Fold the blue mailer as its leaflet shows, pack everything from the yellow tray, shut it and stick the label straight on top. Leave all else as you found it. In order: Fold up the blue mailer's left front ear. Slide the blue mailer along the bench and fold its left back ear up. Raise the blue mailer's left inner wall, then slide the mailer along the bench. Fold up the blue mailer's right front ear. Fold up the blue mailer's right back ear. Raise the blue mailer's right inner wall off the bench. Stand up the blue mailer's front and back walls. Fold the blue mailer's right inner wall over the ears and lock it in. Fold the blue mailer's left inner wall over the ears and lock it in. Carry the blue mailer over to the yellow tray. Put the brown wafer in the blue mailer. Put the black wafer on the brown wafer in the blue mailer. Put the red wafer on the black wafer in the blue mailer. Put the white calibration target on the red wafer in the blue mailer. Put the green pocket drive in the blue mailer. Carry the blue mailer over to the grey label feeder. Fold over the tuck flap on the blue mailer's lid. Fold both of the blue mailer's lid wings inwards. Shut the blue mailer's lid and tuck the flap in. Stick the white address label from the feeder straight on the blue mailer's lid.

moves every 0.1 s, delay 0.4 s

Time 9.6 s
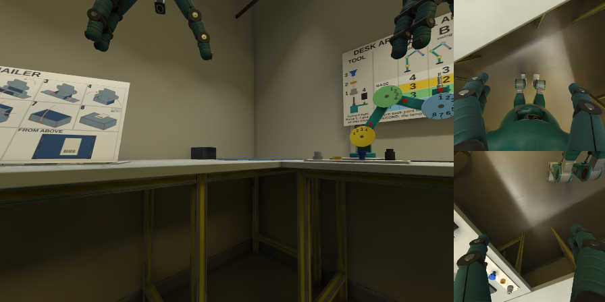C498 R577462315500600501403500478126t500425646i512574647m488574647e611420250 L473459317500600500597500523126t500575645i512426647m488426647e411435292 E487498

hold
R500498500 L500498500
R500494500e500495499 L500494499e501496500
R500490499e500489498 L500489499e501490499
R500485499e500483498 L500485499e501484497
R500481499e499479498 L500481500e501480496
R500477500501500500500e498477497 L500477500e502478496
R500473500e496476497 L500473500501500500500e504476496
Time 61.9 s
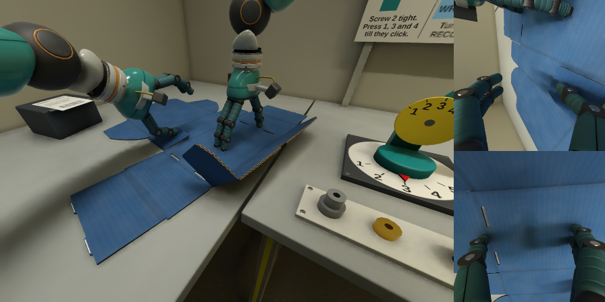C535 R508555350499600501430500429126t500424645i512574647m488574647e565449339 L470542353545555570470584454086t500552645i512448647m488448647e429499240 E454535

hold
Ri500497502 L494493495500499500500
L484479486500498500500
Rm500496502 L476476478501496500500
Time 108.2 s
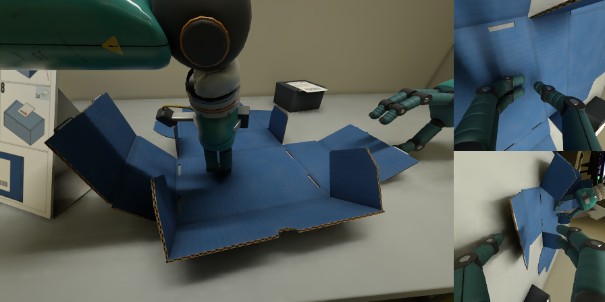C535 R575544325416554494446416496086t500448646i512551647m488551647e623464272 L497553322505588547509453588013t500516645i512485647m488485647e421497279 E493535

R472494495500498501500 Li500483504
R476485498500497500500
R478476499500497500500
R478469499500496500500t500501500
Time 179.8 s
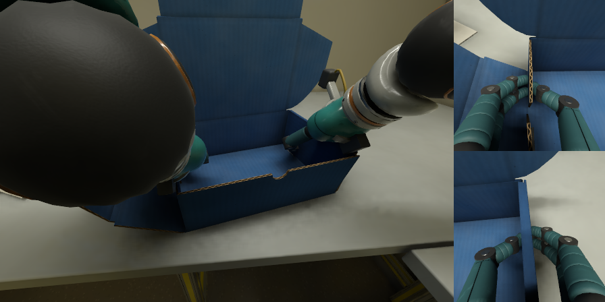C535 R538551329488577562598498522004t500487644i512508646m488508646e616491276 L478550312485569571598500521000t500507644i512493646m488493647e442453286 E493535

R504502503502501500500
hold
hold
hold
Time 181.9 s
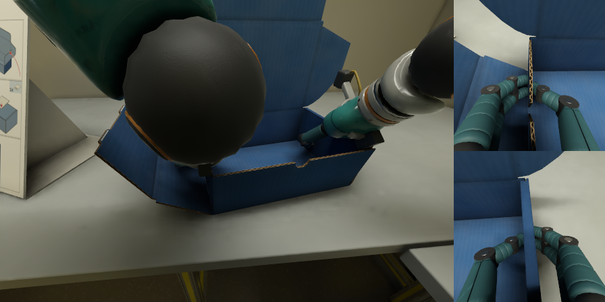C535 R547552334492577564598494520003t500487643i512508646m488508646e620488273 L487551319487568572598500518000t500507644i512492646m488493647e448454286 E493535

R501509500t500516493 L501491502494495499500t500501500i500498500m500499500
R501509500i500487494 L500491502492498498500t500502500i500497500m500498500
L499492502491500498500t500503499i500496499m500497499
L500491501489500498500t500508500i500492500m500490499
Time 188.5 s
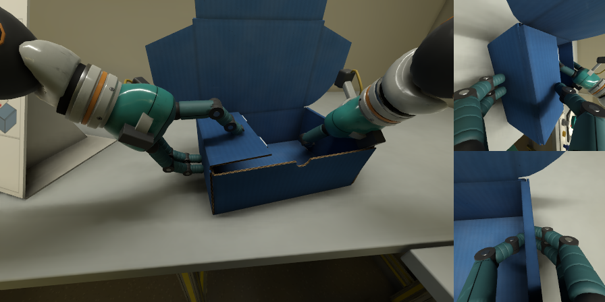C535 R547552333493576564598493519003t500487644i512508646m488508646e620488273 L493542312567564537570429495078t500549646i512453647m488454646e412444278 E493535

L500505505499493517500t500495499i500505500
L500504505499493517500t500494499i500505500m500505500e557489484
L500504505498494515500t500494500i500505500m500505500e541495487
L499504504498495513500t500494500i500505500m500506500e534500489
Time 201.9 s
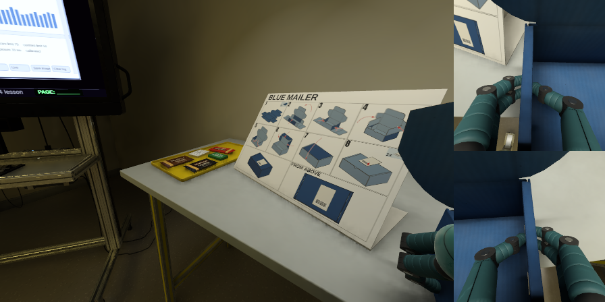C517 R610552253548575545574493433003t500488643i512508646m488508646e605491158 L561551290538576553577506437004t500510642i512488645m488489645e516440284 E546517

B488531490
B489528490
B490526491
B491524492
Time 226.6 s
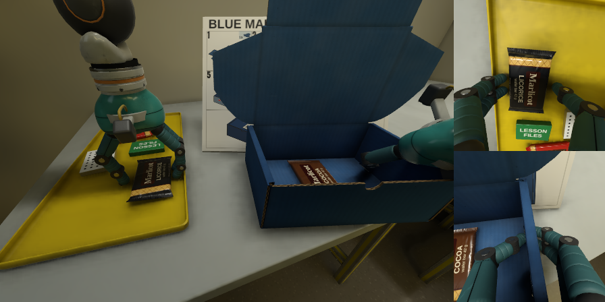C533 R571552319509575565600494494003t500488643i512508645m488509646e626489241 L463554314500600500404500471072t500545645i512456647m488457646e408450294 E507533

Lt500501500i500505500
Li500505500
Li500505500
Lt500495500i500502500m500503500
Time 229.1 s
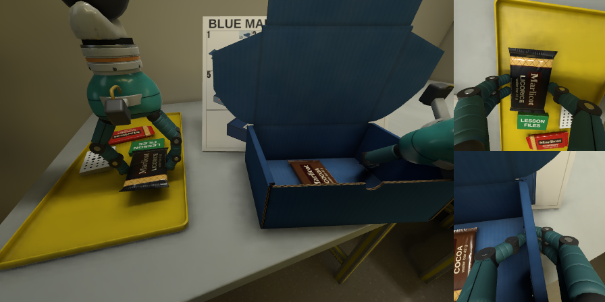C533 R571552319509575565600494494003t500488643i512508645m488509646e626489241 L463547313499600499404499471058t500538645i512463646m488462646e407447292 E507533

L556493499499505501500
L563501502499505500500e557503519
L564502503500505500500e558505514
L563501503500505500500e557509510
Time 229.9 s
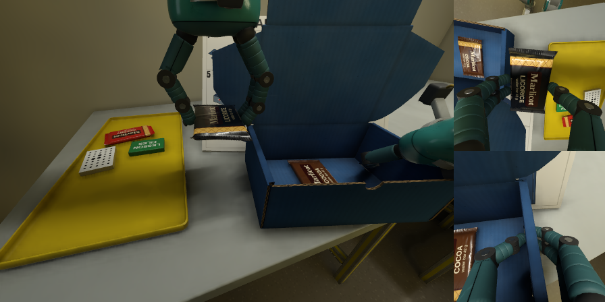C533 R571552319509575565600494494003t500488643i512508645m488509646e626489241 L499524309498600500401498486058t500538645i512463646m488462646e429434294 E507533

L558505503500504500500e555522489
L535517502
L511532501501501499500
L499538502
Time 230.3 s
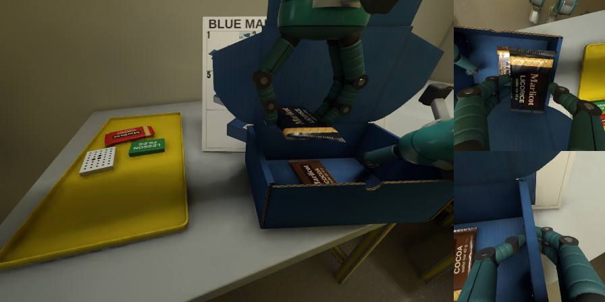C533 R571552319509575565600494494003t500488643i512508645m488509646e626489241 L526525310499600499400499493058t500538645i512463646m488462646e455441295 E507533

L499538501
L500536500e505520501
L500532500e505517499
L499524500e503513499
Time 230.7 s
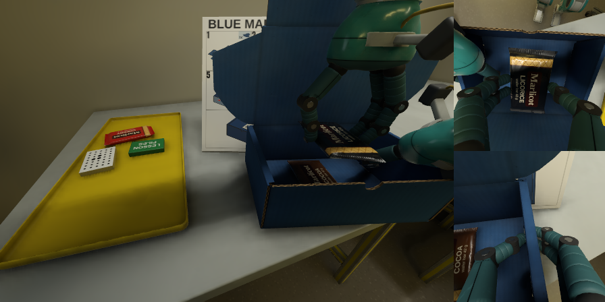C533 R571552319509575565600494494003t500488643i512508645m488509646e626489241 L539535311499600499400499496058t500538645i512463646m488462646e471451293 E507533

L499515500
L499508500
hold
hold
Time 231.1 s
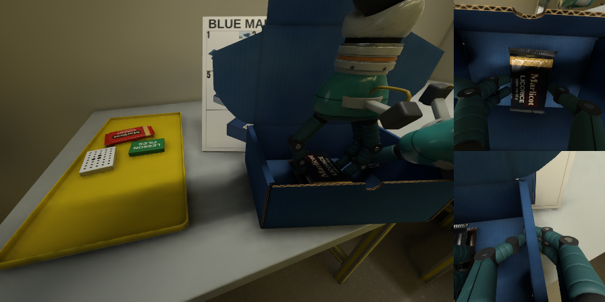C533 R571552319509575565600494494003t500488643i512508645m488509646e626489241 L539550311499600500400499496058t500538645i512463646m488462646e473460293 E507533

Lt500492499i500507499m500507499
Lt500501500i500501500m500501500
Lt500501500i500498500m500498500
Lt500502500i500497500m500497500
Lt500503500i500496500m500496500
Lt500508500i500492500m500493500
hold
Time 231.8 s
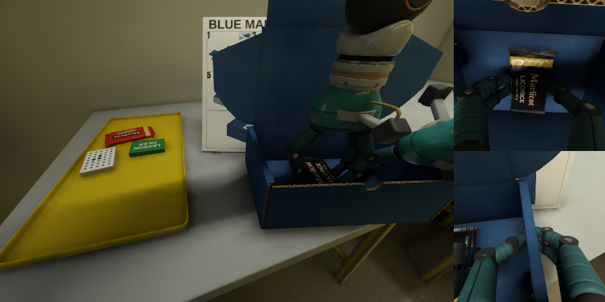C533 R571552319509575565600494494003t500488643i512508645m488509646e626489241 L539552311500600500400500496060t500540645i512463646m488462646e474463293 E507533

Lm500495500
hold
hold
L500499500
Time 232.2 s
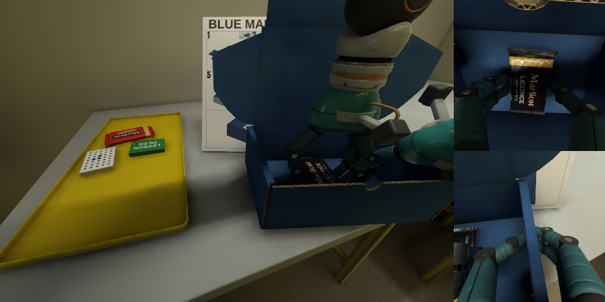C533 R571552319509575565600494494003t500488643i512508645m488509646e626489241 L539553311499600500400499496069t500544645i512458646m488457646e474463293 E507533

L500498500
L500491500
L500479500
L500463501500494500500
L501447500500483500500e495465497
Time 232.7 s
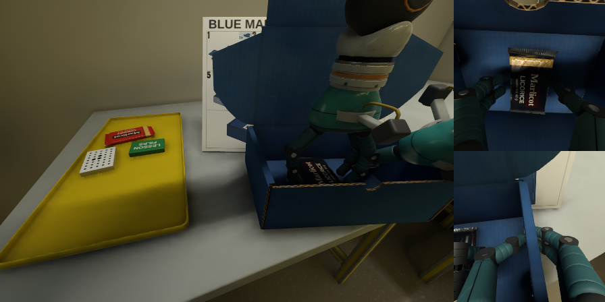C533 R571552319509575565600494494003t500488643i512508645m488509646e626489241 L539552311499600500400499496078t500548645i512453646m488453646e474463293 E507533

L491443499500475500500e487458498
L473451498499474500500e471458501
L455470498499474500500e458464504
Rt500516493i500484491m500482491 L443487498499473500500e450470504
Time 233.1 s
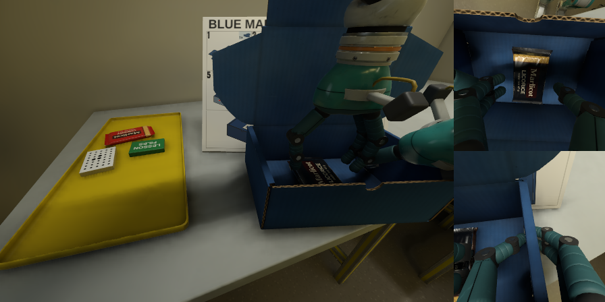C533 R571552319509575565600494494003t500488643i512508645m488509646e626489241 L539543311500600500400500493078t500548645i512453646m488453646e472457293 E507533

L436499497499473501500e446477502
L435502496499473501500e446481498
L434501497500473500500e446482493
L434502497500473500500e447485490
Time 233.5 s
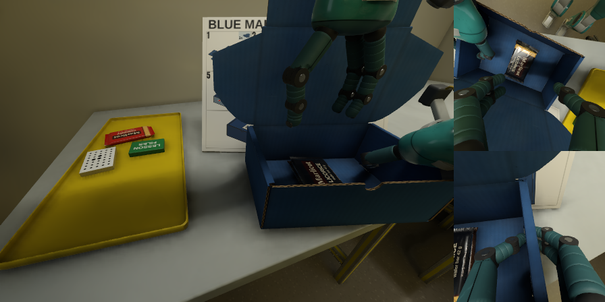C533 R571552319509575565600494494003t500488643i512508645m488509646e626489241 L528523310500600501410500456078t500548645i512453646m488453646e460439293 E507533

L435502498499473501500e449488487
L435503500499473501500e449492484
L440502511500474501500e454496484
L446504527500474501500e464504489
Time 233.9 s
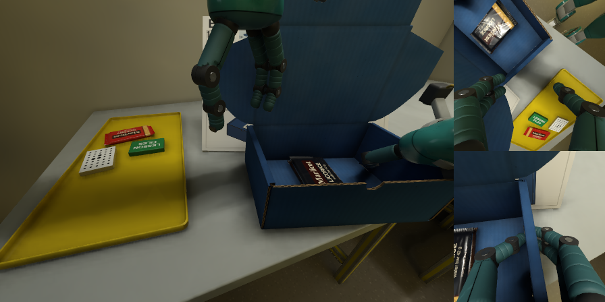C533 R571552319509575565600494494003t500487644i512508645m488508646e626489241 L500523309500600500436500423078t500548645i512453646m488453646e436429293 E507533

L452505542500473501500e476511496
L459503550500473500500e486512500
L461504553500473500500e493515505
L462503553500474501500e499516508
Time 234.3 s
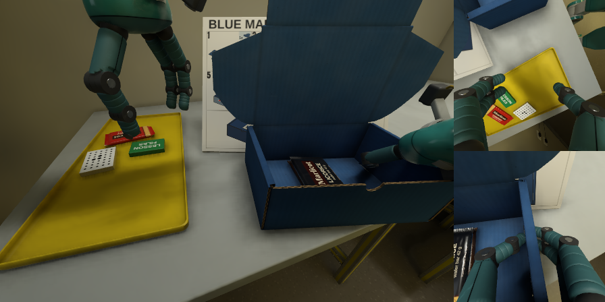C533 R571552319509575565600494494003t500487644i512508645m488508646e626489241 L472524310500600500472500404078t500548645i512453646m488453646e413425286 E507533

L462504553500474501500e503519511
L463503554501473501500e507521513
L471504541501479500500e508517511
L487501519501491500500
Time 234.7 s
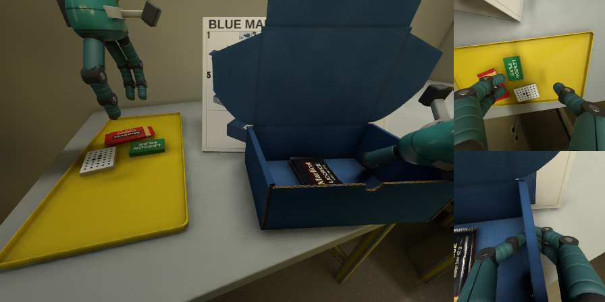C533 R571552319509575565600494494003t500487644i512508645m488508646e626489241 L452525331500600500513500401078t500548645i512453646m488453646e405431285 E507533

hold
hold
hold
L494519501t500499500
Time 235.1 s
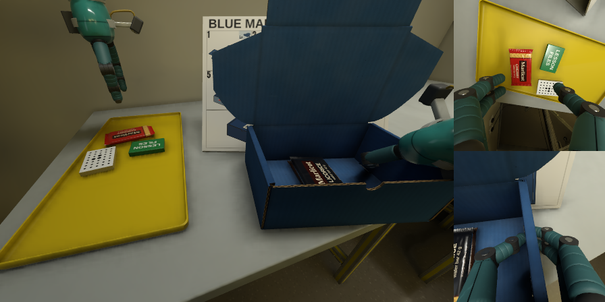C533 R571552319509575565600494494003t500487644i512508645m488508646e626489241 L437527352500600499548499413078t500548645i512453646m488453646e407439290 E507533

L489538501500501500500
L487546500500502500500
L489542501501502500500
L493536500e502519506
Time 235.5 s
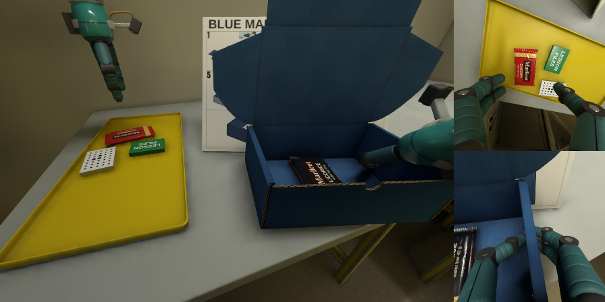C533 R571552319509575565600494494003t500487644i512508645m488508646e626489241 L437527353499600500550500413078t500548645i512453646m488453646e408440291 E507533

L497529500e505515505
L499521500
L499513500
L499507500
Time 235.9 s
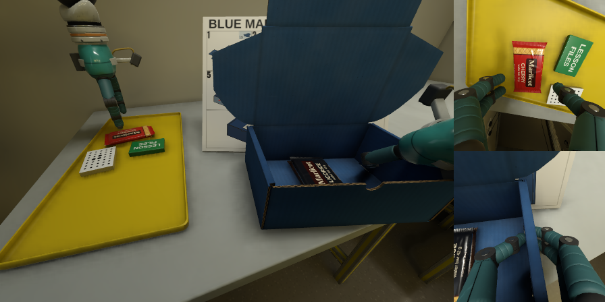C533 R571552319509575565600494494003t500487644i512508645m488508646e626489241 L432545353499600499548500412077t500548645i512453646m488453646e407450293 E507533

hold
Lm500500501
hold
Lm500501501
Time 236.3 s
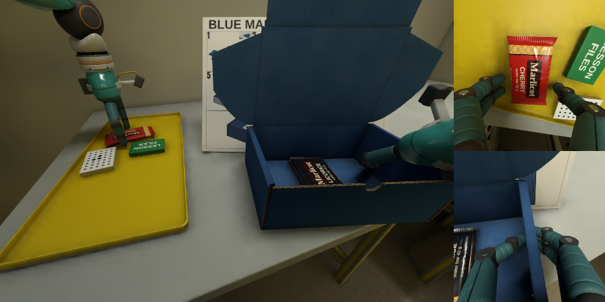C533 R571552319509575565600494494003t500487644i512508645m488508646e626489241 L431554353499600500548500412077t500548645i512453646m488453646e408455295 E507533

Ri500485492
Lt500496500i500505500m500504500
Li500506501m500505500
L500502499
Lt500495500i500505500m500505500
Li500505500m500505500
Lt500495500m500505500
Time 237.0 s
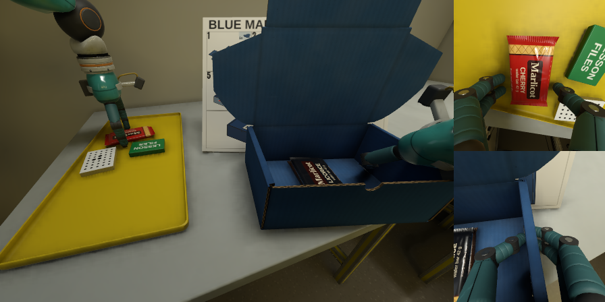C533 R571552319509575565600494494003t500487644i512508645m488508646e626489241 L431555353499600500548501412076t500547645i512454646m488453647e408456295 E507533

Lt500495500i500505500m500505500
Lt500495500i500505500m500505500
Lt500500501i500501500m500505500
Lm500505500
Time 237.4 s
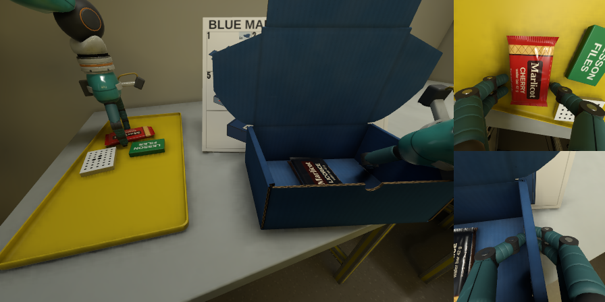C533 R571552319509575565600494494003t500487644i512508645m488508646e626489241 L431555353499600501548501412067t500542645i512459647m488457647e408456295 E507533

Lt500497500i500502500m500502500
Lt500491499i500507500m500505500
L500502499t500485498i500511499m500510499
Lt500483497i500513498m500512498
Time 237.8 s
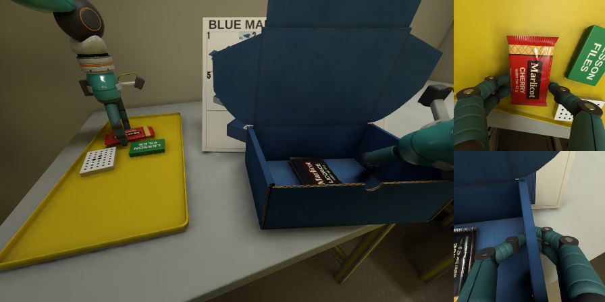C533 R571552319509575565600494494003t500487644i512508645m488508646e626489241 L431555353499600500548501412062t500540646i512461647m488461647e408456295 E507533

Lt500483497i500514498m500513498
Lm500513498
L500499500
L500495500
L500487500
L501477501500502500500
L505461503500511500500
L511449503499519500500e501474494
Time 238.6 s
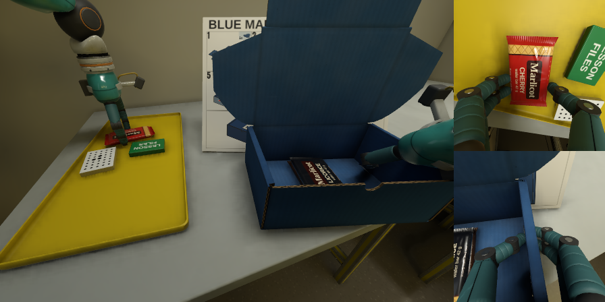C533 R571552319509575565600494494003t500487644i512508645m488508646e626489241 L431554353499600500548500412059t500538645i512462647m488462646e408456295 E507533

L519446496500523500500e501469492
L525455484500524500500e498471490
L530472469499524500500
L534488456499524500500
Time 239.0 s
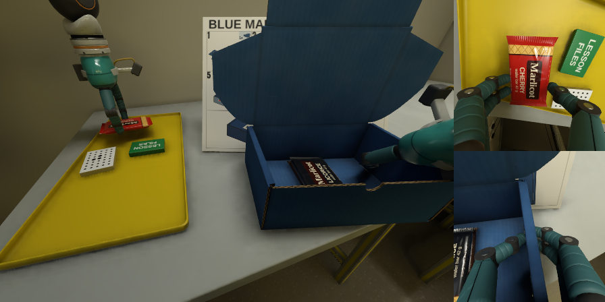C533 R571552319509575565600494494003t500487644i512508645m488508646e626489241 L432544354499600500541500409059t500538645i512462647m488462646e406450293 E507533

L535497449499524500500
L535498449500524500500e500484492
L535499449499524500500e504485494
L535499451499524500500e508489498
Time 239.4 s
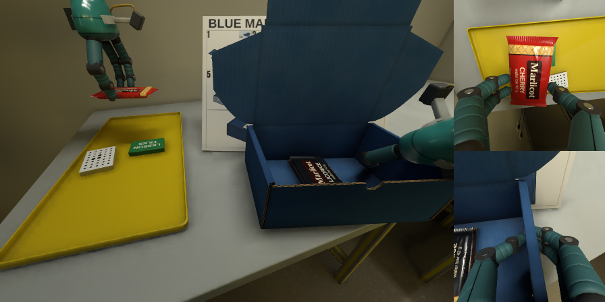C533 R571552319509575565600494494003t500487644i512508645m488508646e626489241 L442525347499600500507500400058t500538645i512462647m488462646e405437289 E507533

L540499455499524499500e516492503
L544501461499524500500e526494508
L552500477499524500500e538499514
L559501493499524499500e547505517
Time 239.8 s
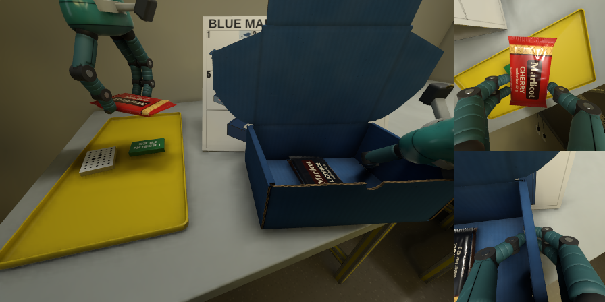C533 R571552319509575565600494494003t500487644i512508645m488508646e626489241 L457524325499600500470500405058t500538645i512462647m488462646e405430285 E507533

L561503503499524499500e550511517
L561501506500524499500
Rt500517491i500486493 L561502506500524500500
L561501506500524500500
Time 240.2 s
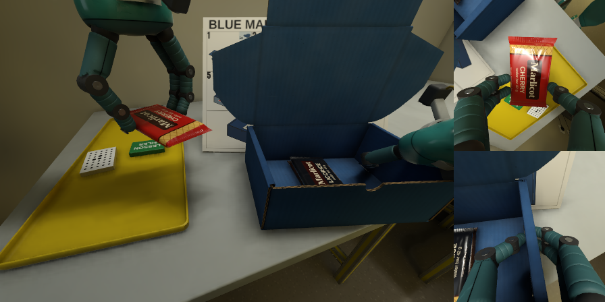C533 R571552319509575565600494494003t500487644i512508645m488508646e626489241 L477524309499600500438500422058t500538645i512462647m488462646e416428288 E507533

L560502506500524499500e552519503
L560502506500524499500e553520499
L560501506501524499500e554524495
L556505506501522499500e552527491
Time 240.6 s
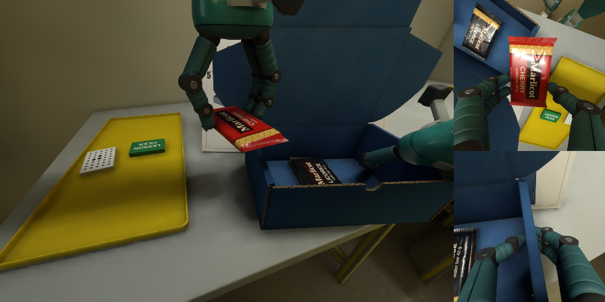C533 R571552319509575565600494494003t500487644i512508645m488508646e626489241 L503525311499600500414499450058t500538645i512462647m488462646e439434294 E507533

L535520504501514499500e535526493
L511540501e515527500
L499547501e506527503
L498545501e505527503
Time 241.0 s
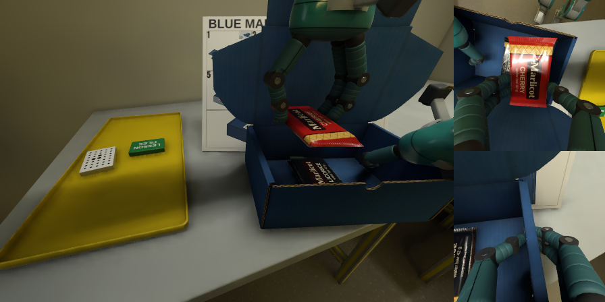C533 R571552319509575565600494494003t500488643i512508645m488509646e626489241 L530525313499600499401499484058t500538645i512462647m488462646e462444294 E507533

L500533501e504520501
L500522500
L500508500
L499503500
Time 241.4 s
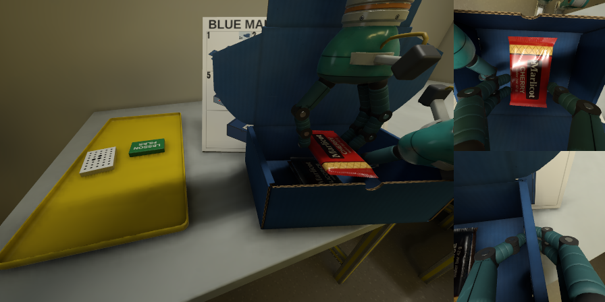C533 R571552319509575565600493494003t500488643i512508645m488509646e626489241 L539540314499600499400499496058t500538645i512462647m488462646e473456293 E507533

hold
hold
L500500500
hold
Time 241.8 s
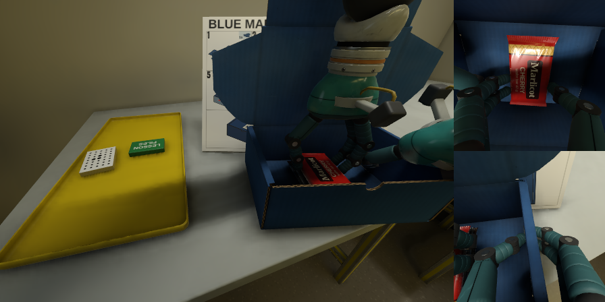C533 R571552319509575565600494494003t500488643i512508645m488509646e626489241 L539549314500600500400500496058t500538645i512462646m488462646e474462293 E507533

hold
hold
L500500500
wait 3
Lt500488498i500509499m500509499
Lt500497500i500503500m500503500
Lt500501500i500499500m500499500
Lt500502500i500498500m500498500
Lt500503500i500497500m500497500
Lt500504500i500496500m500496500
Lt500512500i500488500m500488500
Lt500514500i500486500m500486500
hold
Li500490500
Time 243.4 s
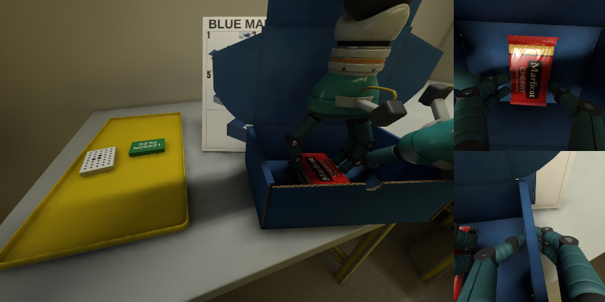C533 R571552319509575565600494494003t500488643i512508645m488509646e626489241 L539549314500600500400500496064t500541646i512460646m488460647e474462293 E507533

Li500490499
Li500490499
Li500490498
Li500490498
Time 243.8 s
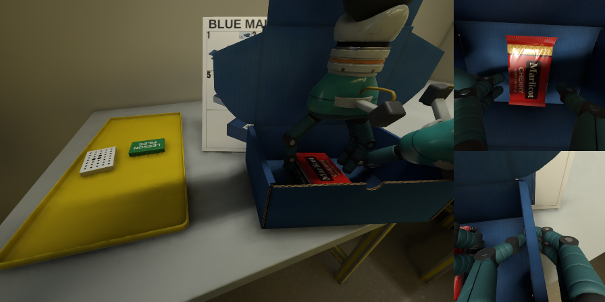C533 R571552319509575565600494494003t500488643i512508645m488509646e626489241 L539549314499600500400499496088t500554646i512451647m488447647e473462293 E507533

Li500490497
Li500490497
L501496500i500490497
L501485500i500489498
L502470500500501500500i500490498
L502454499500507500500
L496447499500513500500e489468499
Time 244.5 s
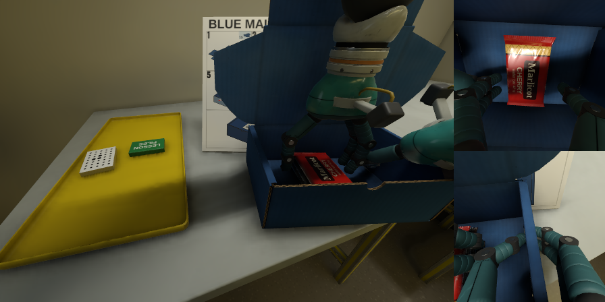C533 R572552319509575565600494494003t500488643i512508645m488509646e626489240 L538549314499600500400499496092t500556646i512447647m488445647e473462293 E507533

L480453498500515500500i500504501e475465503
L463466496499516500500i500507502e459470507
L449485495499516501500e449480509
L442495495500516500500i500504501e444485507
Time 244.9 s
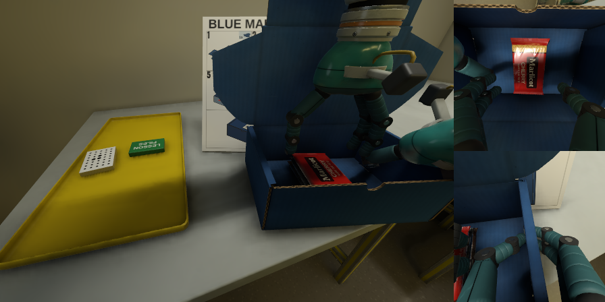C533 R571552319509575565600494494003t500488643i512508645m488509646e626489241 L539537314499600500400499501097t500556646i512438645m488445647e471455293 E507533

L440501494500515500500e443490504
L439501494500515501500e443493500
L440502494499516501500i500501500e444495496
L440502494499516501500e444497492
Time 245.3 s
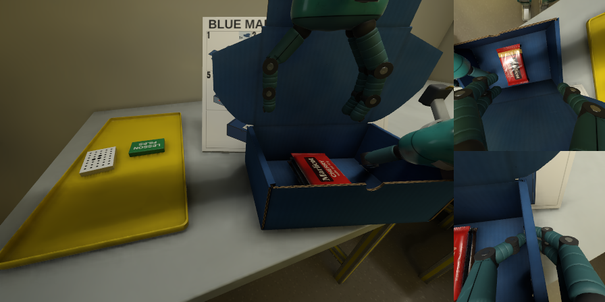C533 R571552319509575565600494494003t500488643i512508645m488509646e626489241 L524522313499600500403499525095t500556646i512443647m488445647e455442296 E507533

L441502494500515501500e445499488
L441502496500515500500e446498483
L441503500499516500500
L442503506499516501500
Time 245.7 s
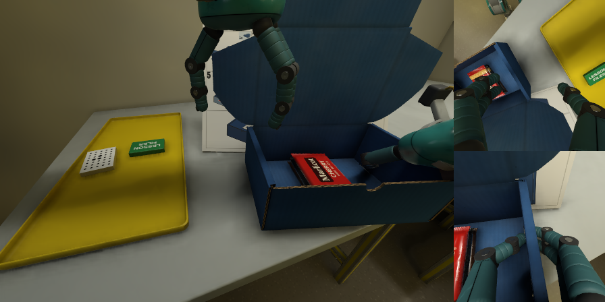C533 R571552319509575565600494494003t500488643i512508645m488509646e626489241 L498523310500600500412500547094t500556646i512444647m488445647e429438296 E507533

L442504514500515501500
L444504519500515501500e463505477
L443504522500516501500e469505478
L445504522501516501500e473506479
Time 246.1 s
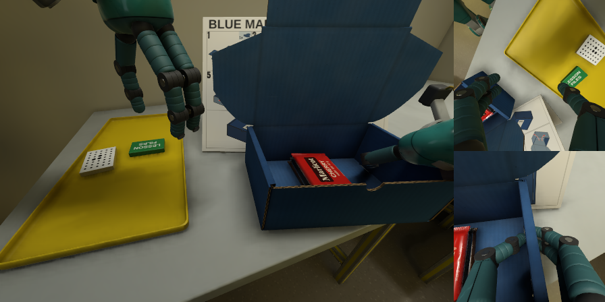C533 R571552319509575565600494494003t500488643i512508645m488509646e626489241 L472524309500600500425500566094t500556646i512445647m488445647e405438289 E507533

L445505522500516501500
L450503521500514501500
L470502512500508500500
L491501503501503500500
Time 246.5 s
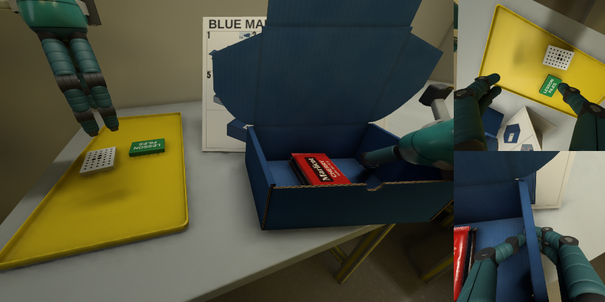C533 R571552319509575565600494494003t500488643i512508645m488509646e626489241 L447525316500600499443500582094t500556646i512445647m488445647e388441279 E507533

hold
hold
hold
L501503501
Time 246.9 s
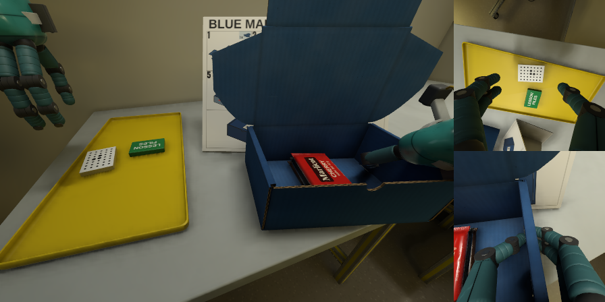C533 R571552319509575565600494494003t500488643i512508645m488509646e626489241 L427527324500600499459501591094t500556646i512445647m488445647e380444272 E507533

L505519503500501500500
L508536504
L509544505500501500500e513515519
L509543505500501500500
